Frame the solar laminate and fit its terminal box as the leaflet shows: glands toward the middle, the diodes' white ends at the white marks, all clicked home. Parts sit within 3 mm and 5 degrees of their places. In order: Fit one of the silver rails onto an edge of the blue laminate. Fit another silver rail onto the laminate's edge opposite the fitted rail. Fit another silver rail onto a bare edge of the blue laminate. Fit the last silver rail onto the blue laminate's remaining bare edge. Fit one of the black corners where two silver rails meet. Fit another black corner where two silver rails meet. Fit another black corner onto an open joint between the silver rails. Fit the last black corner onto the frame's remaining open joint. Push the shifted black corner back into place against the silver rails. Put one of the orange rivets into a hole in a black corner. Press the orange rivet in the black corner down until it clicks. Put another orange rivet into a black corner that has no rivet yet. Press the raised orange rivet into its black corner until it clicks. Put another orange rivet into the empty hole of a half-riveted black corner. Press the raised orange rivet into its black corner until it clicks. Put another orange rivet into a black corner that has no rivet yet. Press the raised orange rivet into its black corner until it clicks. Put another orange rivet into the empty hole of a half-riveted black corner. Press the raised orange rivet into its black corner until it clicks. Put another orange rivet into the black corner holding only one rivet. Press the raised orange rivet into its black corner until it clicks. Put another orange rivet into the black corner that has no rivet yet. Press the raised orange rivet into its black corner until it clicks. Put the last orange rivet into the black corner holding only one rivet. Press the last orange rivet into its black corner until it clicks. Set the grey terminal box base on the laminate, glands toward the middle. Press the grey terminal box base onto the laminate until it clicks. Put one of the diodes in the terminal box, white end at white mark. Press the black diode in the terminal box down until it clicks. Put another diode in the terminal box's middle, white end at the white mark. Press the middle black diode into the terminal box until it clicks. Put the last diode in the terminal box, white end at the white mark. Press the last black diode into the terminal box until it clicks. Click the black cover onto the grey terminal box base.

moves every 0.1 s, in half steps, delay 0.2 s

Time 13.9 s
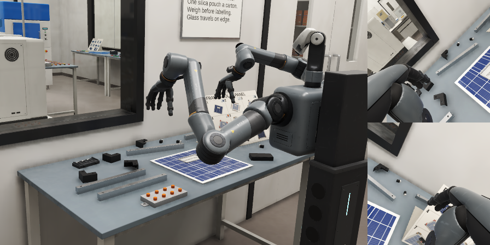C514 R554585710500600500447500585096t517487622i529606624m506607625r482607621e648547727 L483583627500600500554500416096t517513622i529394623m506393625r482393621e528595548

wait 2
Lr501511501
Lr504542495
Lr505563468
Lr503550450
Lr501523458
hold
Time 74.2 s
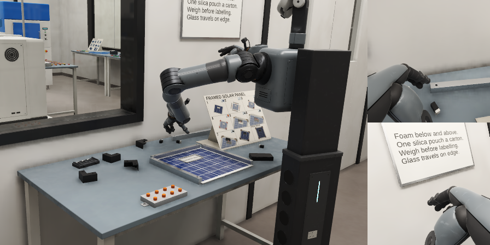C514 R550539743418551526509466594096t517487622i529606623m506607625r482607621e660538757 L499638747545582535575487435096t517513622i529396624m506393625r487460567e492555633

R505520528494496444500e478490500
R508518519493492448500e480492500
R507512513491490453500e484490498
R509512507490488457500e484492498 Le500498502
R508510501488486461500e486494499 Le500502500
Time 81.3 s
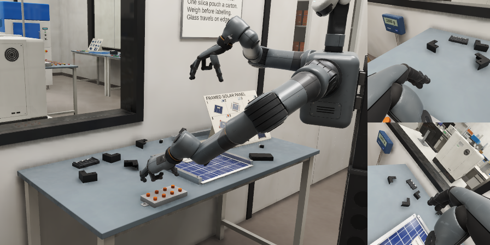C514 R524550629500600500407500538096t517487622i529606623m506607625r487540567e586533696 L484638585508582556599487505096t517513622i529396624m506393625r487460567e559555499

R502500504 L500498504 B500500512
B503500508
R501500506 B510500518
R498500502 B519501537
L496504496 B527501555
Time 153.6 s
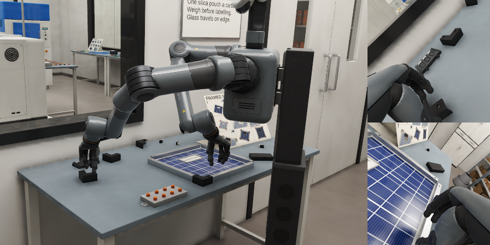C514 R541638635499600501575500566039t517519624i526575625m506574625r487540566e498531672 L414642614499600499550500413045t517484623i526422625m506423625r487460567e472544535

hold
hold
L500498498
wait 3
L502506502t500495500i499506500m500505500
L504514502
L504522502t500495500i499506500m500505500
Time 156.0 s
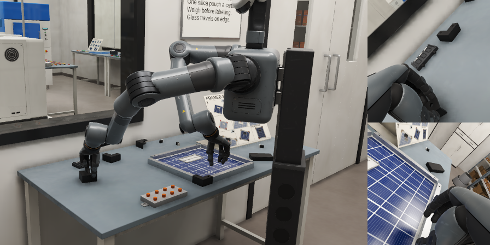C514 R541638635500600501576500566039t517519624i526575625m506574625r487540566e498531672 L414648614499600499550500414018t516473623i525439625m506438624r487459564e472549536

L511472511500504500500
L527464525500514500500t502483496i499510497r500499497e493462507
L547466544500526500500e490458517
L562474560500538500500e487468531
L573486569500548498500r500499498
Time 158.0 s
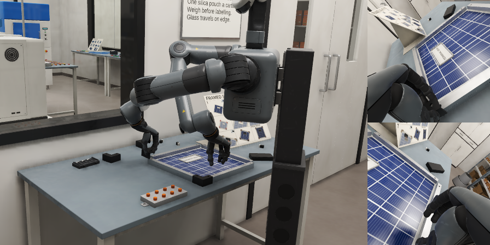C514 R541638635500600501576500566039t517519624i526575625m506574625r487540566e498531672 L468640667500600499432500427018t516473624i525439625m506438624r486458556e474556575

hold
L500504500
L500508500502500502500
L500510500
L500510500500500500500
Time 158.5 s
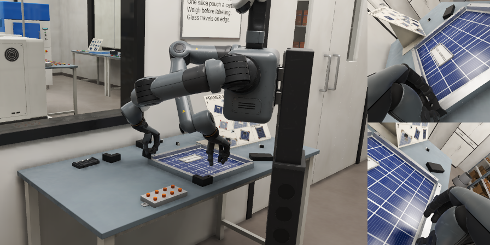C514 R541638635500600501575500566039t517519624i526575625m506574625r487540566e498531672 L469641668500600499432500427018t516473624i525439625m506438624r486458556e474557576

L502510500
L502508502
L504506504
L507504505
L508504503
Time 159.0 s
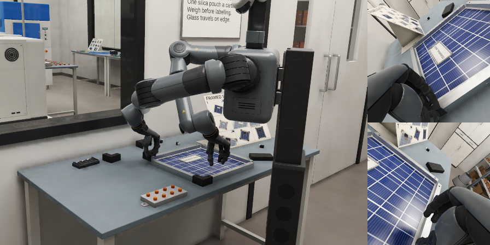C514 R541638635500600501575500566039t517519624i526575625m506574625r487540566e498531672 L469643668500600500432500427018t516473624i525439625m506438624r486458556e475559576

L509504505
L509502505
L509502505
L506506503
L504508502
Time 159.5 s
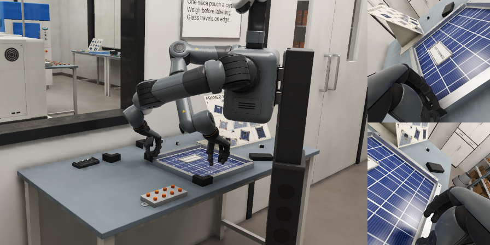C514 R541638635500600501576500566039t517519624i526575625m506574625r487540566e498531672 L471644669500600500432500427018t516473624i525439625m506438624r486458556e475559577

L502510498t503483495i499511496m500506498
L500510498
L500510500
L502510500
L502506500
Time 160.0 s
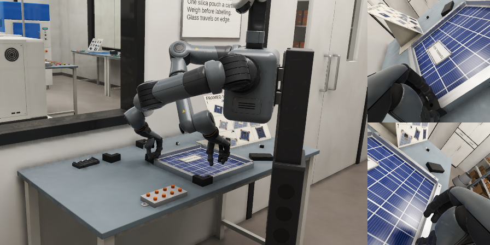C514 R541638635500600501576500566039t517519624i526575625m506574625r487540566e498531672 L472647670500600500431500427018t517473624i525439625m506438624r486458556e476561578

hold
hold
hold
hold
hold
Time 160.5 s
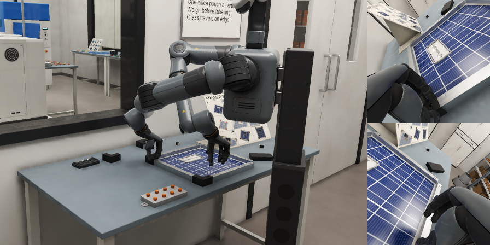C514 R541638635500600501576500566039t517519624i526575625m506574625r487540566e498531672 L472648670500600500432500427018t517473624i525440625m506438624r486458556e476561578

hold
hold
hold
hold
hold
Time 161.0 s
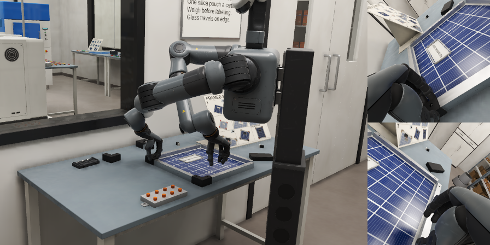C514 R541638635500600501576500566039t517519624i526575625m506574625r487540566e498531672 L472648670500600500432500427018t517473624i525440625m506438624r486458556e476561578

hold
hold
hold
hold
hold
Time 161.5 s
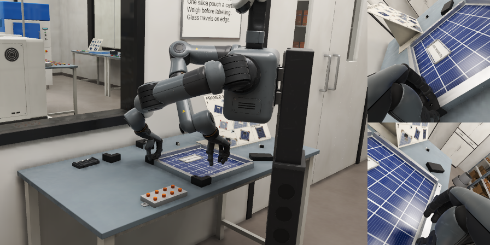C514 R541638635500600501576500566039t517519624i526575625m506574625r487540566e498531672 L472648670500600500432500427018t517473624i525440625m506438624r486458556e476561578

hold
hold
hold
hold
Lt503484496i499509497m500505498
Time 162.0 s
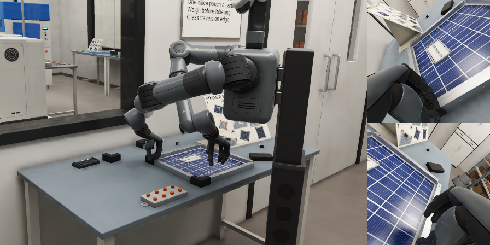C514 R541638635500600501576500566039t517519624i526575625m506574625r487540566e498531672 L472648670500600500432500427018t517473624i525440625m506438624r486458556e476561578

L500502500t501493499i500504499m500502500
Lt500501500i500499500m500499500
L502500500
Lt500501500i500498500m500498500
L500496498t500501500i500498500m500498500
L497482494t500503500i500496500m500496500
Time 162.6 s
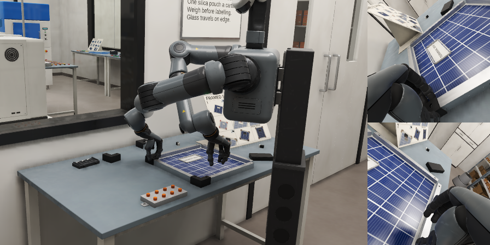C514 R541638635500600501576500566039t517519624i526575625m506574625r487540566e498531672 L472648670500600500431500427022t516475624i525438625m506437625r486458556e477562578

L495466488500498500500t501508500i501488500m500490500r500501505e484472479
L486458465500494500500t501510500i501486500m500488500r500502506e476464456
L476458440500488500500t500506500r500502507e473464428
L463470413500482500500t500502500r500501505e476464404
L455480396500478498500r500500504e484466395
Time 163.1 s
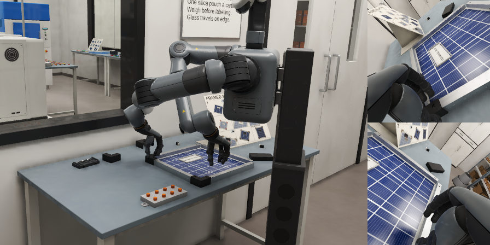C514 R541638635500600501576500566039t517519624i526575625m506574625r487540566e498531672 L471642666499600500433500426039t517482624i526427625m506427625r487459560e473557573

L450488386500476498500e495470388
L452494384500474500500e503470393
L452496386500470500500r500500501
L452498386500470498500
L452500386498470498500e527478411
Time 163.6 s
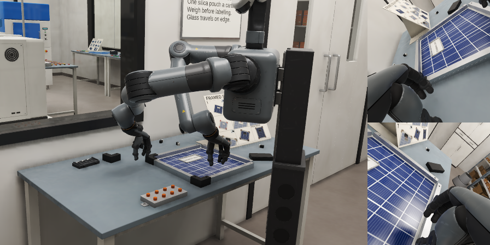C514 R540638635500600501576500566039t517519624i526575625m506574625r487540566e498531672 L459637639499600500450500414046t517485624i526422625m506423625r487460566e470548545

L450500386498468500500e532474416
L450500386500468500500e535476424
L452502386500468500500e537484432
L450502386500468500500e538486440
L452502386500468500500e537482446
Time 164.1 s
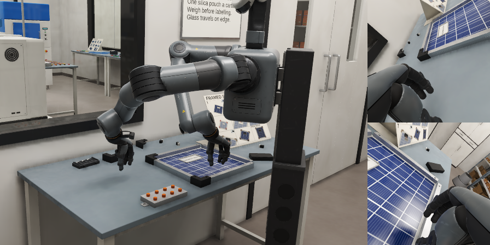C514 R541638635500600501575500566039t517519624i526575625m506574625r487540566e498531672 L446636608499600500477500403046t517485624i526422625m506423625r487460567e478541521

L452502384498470500500
L450502386498472500500
L448504387500474500500
L453506388500476500500e526500475
L458504402500480500500e517498484
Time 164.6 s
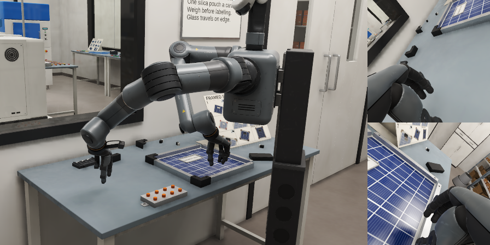C514 R541638635500600501576500566039t517519624i526575625m506574625r487540566e498531672 L433637576499600500506500400046t517485624i526422625m506423625r487460567e488538506

L464504417500484500500
L474506438498490500500
L482502460498494500500
L492502481
hold
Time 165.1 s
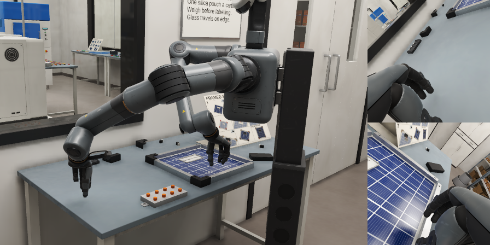C514 R541638635500600501575500566039t517519624i526575625m506574625r487540566e498531671 L423638552499600500523500403046t517485624i526422625m506423625r487460567e493539502

hold
hold
L500498500
B499500499
B494500492
B485500479
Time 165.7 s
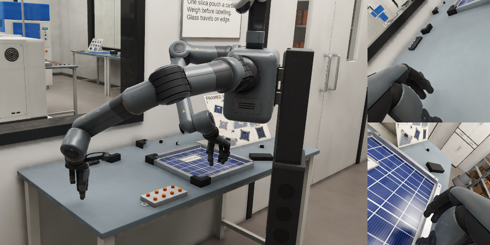C514 R541638635500600501576500566039t517519624i526575625m506574625r487540566e498531672 L422638549499600500524500403046t517485624i526422625m506423625r487460567e493539502

L502498502 B474501463
L506496503500500500500 B464502449
L507494505 B456503439
R506500501 B450503433
L502498500 B447503429
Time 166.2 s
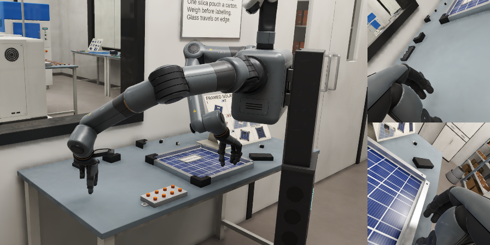C514 R556638635500600501583499556039t517519624i526575625m506574625r487540566e515531676 L428639565500600500512500401046t517485624i526422625m506423625r487460567e493540507

B445504427
B447504429
B452503436
B459502446
B467502456
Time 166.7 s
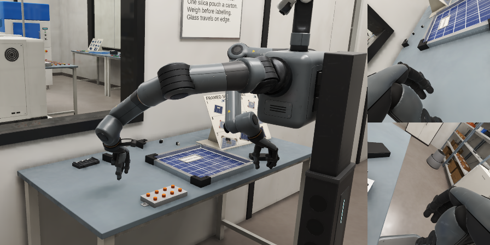C514 R593638628500600501595500532039t517519624i526575625m506574625r487540566e563531678 L450638595499600500485500401046t517485624i526422625m506423625r487460567e497540522

L494504499 B476501469
B487501484
R496500500 L496502496 B499501493
B510500487
L496504502 B520500471
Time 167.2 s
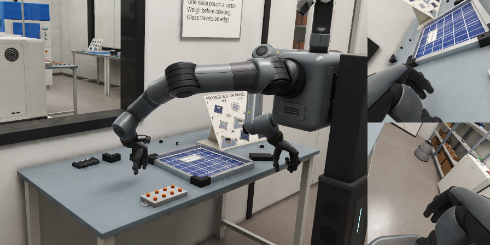C514 R608638621500600501598500520039t517519624i526575625m506574625r487540566e589531674 L462638605499600500473500404046t517484624i526422625m506423625r487460567e501540529

L499504510 B529499453
B537498440
R503502508 L503500510 B543497431
L501500506 B547497427
B550496425
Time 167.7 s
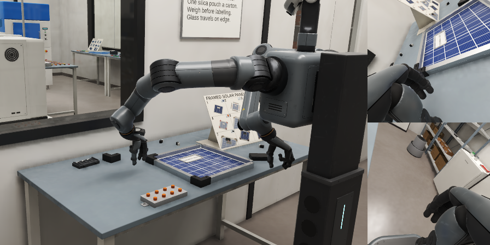C514 R605638634500600501600500506039t517519624i526575625m506574625r487540566e592531686 L458638638500600500460500408046t517485624i526422625m506423625r487460567e488540552

B550496425
B549496428
B543497437
B537498447
R502498496 B529498459
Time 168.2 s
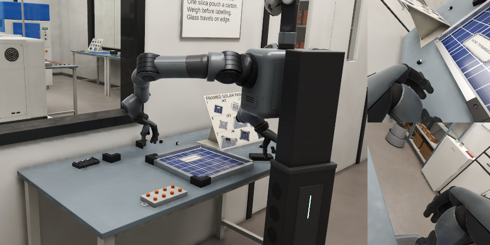C514 R605638658501600501598499479039t517519624i526575625m506574625r487540566e607531711 L465639702500600500437500423046t517484624i526422625m506423625r487460567e471540611

B520499472
L499496492 B509499487
L497498492
hold
hold
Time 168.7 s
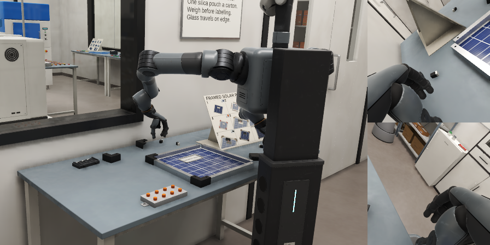C514 R608638669501600500595500468039t517519624i526575625m506574625r487540566e618531723 L473639728499600500428499430046t517484624i526422625m506423625r487460567e468540642

hold
hold
L498486502 B500500500
L494470499
L484464498504500504500
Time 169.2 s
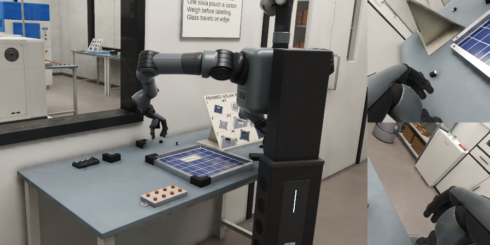C514 R607638668501600501595500468039t517519624i526575625m506574625r487540566e617531723 L473638727500600500429500430046t517484624i526422625m506423625r487460567e468540641

L472466499507500507500
L456462502509502509500
L446458503511502511500
L442464500511502511500
L444472500509502511500
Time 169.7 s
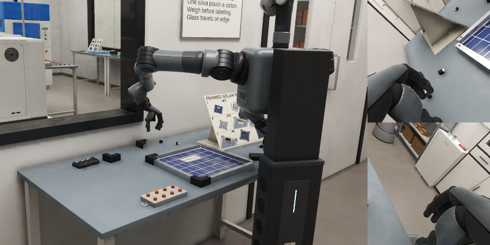C514 R607638668501600501595500468039t517519624i526575625m506574625r487540566e617531723 L465628727494600506428500430046t517484624i526422625m506423625r487460567e468535637

L456490500507502507500
L470504503
L486510501
hold
hold
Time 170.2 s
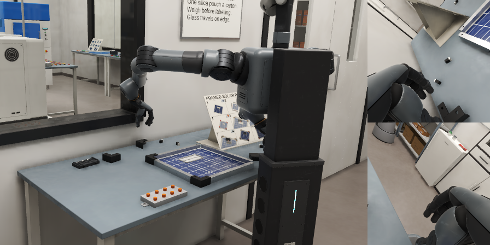C514 R607638668501600501595500468039t517519624i526575625m506574625r487540566e617531723 L453625727488599512427500431046t517484624i526422625m506423625r487460567e467535635

hold
hold
L500518500
L500538500e501516514
L500558500e504524520
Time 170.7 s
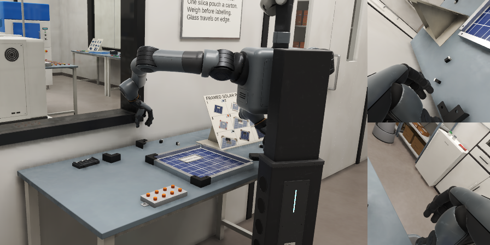C514 R608638668501600501595500468039t517519624i526575625m506574625r487540566e617531723 L453625728488599512427499431046t517484624i526422625m506423625r487460567e467535635

L500568500e505538526
L500564498
L500546500
L500520500
hold
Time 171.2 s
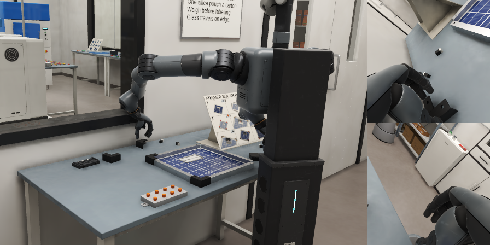C514 R607638668501600501595500468039t517519624i526575625m506574625r487540566e617531723 L453641728488599512427499432046t517484624i526422625m506423625r487460567e468543640

L500500500
L500500500
Lt500497500i500504500m500503500
L500506498500498502500t500494500i499506500m500505500
L502512496i499506500m500505500
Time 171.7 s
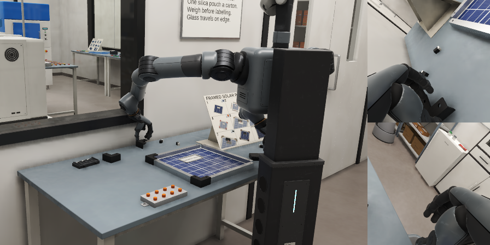C514 R607638668501600501595500468039t517519624i526575625m506574625r487540566e617531723 L453642727488599512427499432046t517484624i526422625m506423625r487460567e469545641

L502520496t500495500i499507500m500505500
L502524498t500495500i499507500m500505500
L500520500t500495500i499507500m500505500
L500512502t500495500i499507500m500505500
L500506500t500495499i499507499m500505500
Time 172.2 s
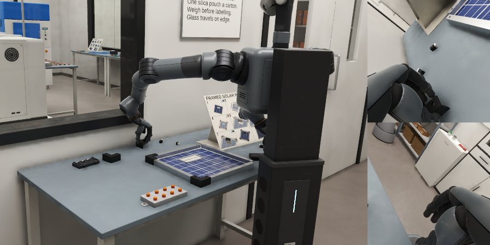C514 R607638668501600501595500468039t517519624i526575625m506574625r487540566e617531723 L453647727487598512428499431028t517477624i525433625m506431625r487460567e469547642

Lt500495499i499508499m500505500
Lt500500499i500502499m500505500
Lt500497499i500503499m500501499
Lt501489498i500505498m500502498r500500498
Lt502483496i499508498m500504498r500500497
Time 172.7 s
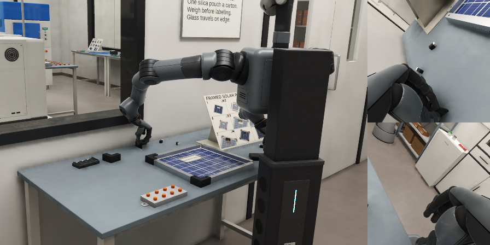C514 R607638668501600501595500468039t517519624i526575625m506574625r487540566e617531723 L453648727487598512428499431021t516475624i525439625m506438625r487460567e469548642

Lt502482495i499509497m500506497r500500497
Li499510497m500507498r500500497
Lt502484496r500500497
Lr500500497
L502496500
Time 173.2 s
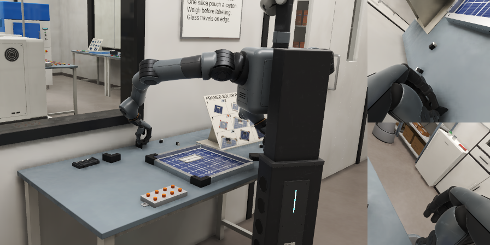C514 R607638668501600501595500468039t517519624i526575625m506574625r487540566e617531723 L453648727487598512428499431018t516472623i525438625m506437624r487460563e469548642

L506484499r500500497
L514470501502504500500
L536460502502518500500
L559460504500534500500r500499498e498472498
L581470504498548500500e501482510
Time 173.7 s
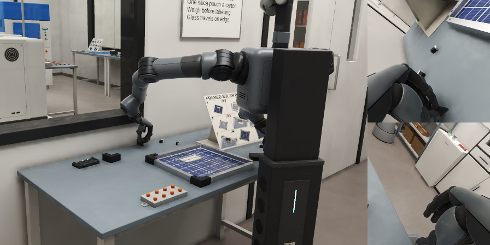C514 R607638668501600501595500468039t517519624i526575625m506574625r487540566e617531723 L455644727487598513426499433018t516473623i525439625m506437625r487460558e469546641

L593484505498558500500e504500520
L593492505500562498500r500498499e507510529
L589494503500564498500e510512535
L587496503498564500500e512514541
L587498505498566500500e517518547
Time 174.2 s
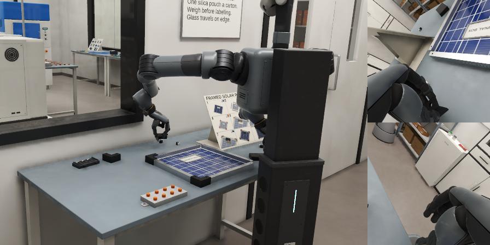C514 R607638668501600501595500468039t517519624i526575625m506574625r487540566e617531723 L478638728495598517403499476018t516473623i525439625m506437625r486458556e469543644

L587500505500566498500e521518550
L587500505500564498500
L591500505498562500500
L593500505498560500500
L587502505500552500500
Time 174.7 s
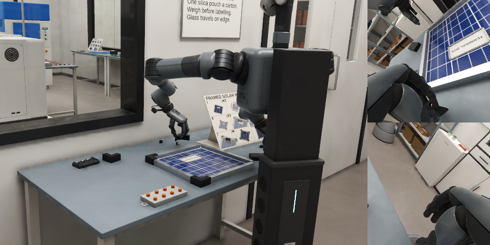C514 R607638668501600501595500468039t517519624i526575625m506574625r487540566e617531723 L502638730506598516407500536018t516473623i525439625m506437625r486457556e474547656

L577506504500540500500e531510545
L559512502500526500500
L534516503500514500500
L516512500500506500500
L504504500
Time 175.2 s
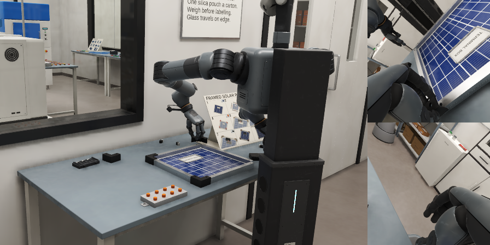C514 R608638668501600501595500468039t517519624i526575625m506574625r487540566e617531723 L522640731512599512427500568018t516473623i525439625m506437625r486457556e482552669

hold
hold
hold
L500502498500502500500
L497506494500506500500
L497508494
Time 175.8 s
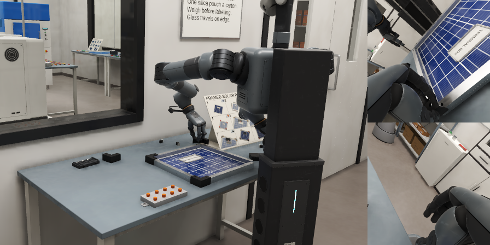C514 R607638668501600501595500468039t517519624i526575625m506574625r487540566e617531723 L523641731512599512428500570018t516473623i525439625m506437625r486457556e483553670

L500510496
L502510498
L500508496
L500508496
L499510494
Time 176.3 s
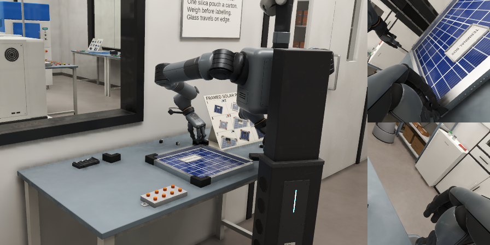C514 R607638668501600501595500468039t517519624i526575625m506574625r487540566e617531723 L523643730512599512430500571018t516473623i525439625m506437625r486457556e483554670

L500510496
L500510498
L500510498
L500510498
L500512498
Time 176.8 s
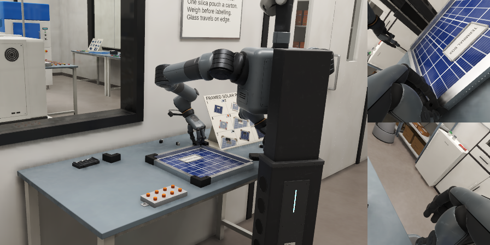C514 R607638668501600501595500468039t517519624i526575625m506574625r487540566e617531723 L522646729512599512430500571018t517473623i525438625m506438624r486457556e484555669

L500510500
L498506500
hold
hold
hold
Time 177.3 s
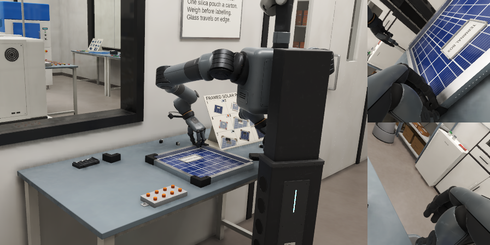C514 R608638668501600501595500468039t517519624i526575625m506574625r487540566e617531723 L523648729512599512430500571018t517472623i525439625m506438624r486457556e484557670

hold
R503492514500502500500 L498502498t502489497i499508497m500504498
R507486529500508500500 Lt501497499i500502499m500501499
R511490549500522500500 Lt500501500i500499500m500499500
R515496565500538500500 Lt500501500i500498500m500499500
R516500575500554500500 L500500500t500502500i500498500m500498500
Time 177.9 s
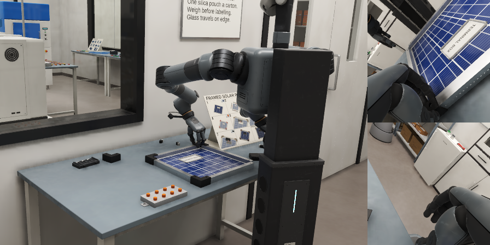C514 R609636672501600501593500464039t517519624i526575625m506574625r487540566e621529724 L523648729512599512430500571020t517474623i525438625m506437624r486457556e484557670

R518502577500562500500 L500494500t500502500i500498500m500497500
R518502577500566500500 L500482500500498500500t500506500i501493500m500493500r500501502
R517502575500568502500 L496468500500494500500t500510500i501487499m500489500r500502506
R519502570500568502500 L482458500498482500500m500490500r500503506e478468482
R520502564500568500500e593512483 L466456497496466502500t500504500i501493500r500502506
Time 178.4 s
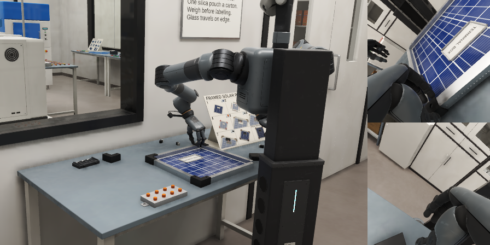C514 R613636692501600500562499421039t517519624i526575625m506574625r487540566e646526728 L522646729512599512429500570031t516478623i525432625m506431624r487458557e483556669

R524502562500568500500e596518476 L449464497496450502500r500500505
R530502557502568500500 L440476498494442503500m500499500
R536502555502568500500 L435486496494438503500r500500502
R541502552500568500500 L437494496494436503500
R547502548500568502500 L440494498494436501500
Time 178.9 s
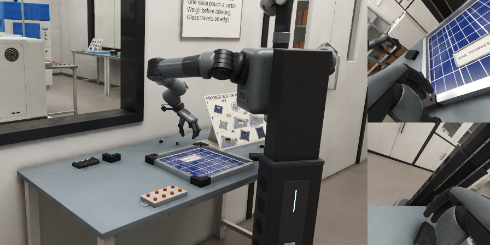C514 R620637709501600500502500400039t517519624i526575625m506574625r487540566e672528723 L510637728504599512407500537046t516484623i526422625m506423624r487459566e476548660

R551502545502568502500 L440496498492438499500e484478463
R557502545502568500500 L438500498492436499500
R559502542500566500500e563504445 L436502498494436499500
R561502544500566500500e562508440 L433504497494438499500
R563500546500566500500e551500445 L432504499494440499500
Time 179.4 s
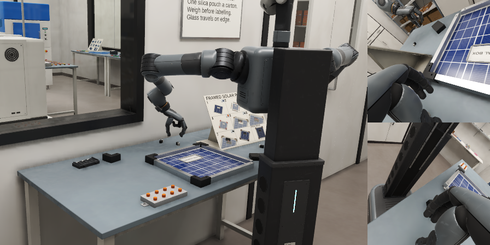C514 R634637722501600500441500419039t517519624i526575625m506574625r487540566e692527711 L493636728499600505403500478046t516484623i526422625m506423624r487460566e471543649

R561500544502558500500 L438504498496448498500
R554502539502546500500 L443506498498456498500
R543504530500534500500 L454506499498468498500
R530502521500522500500 L466504499498480498500
R515500513500510500500 L484502500
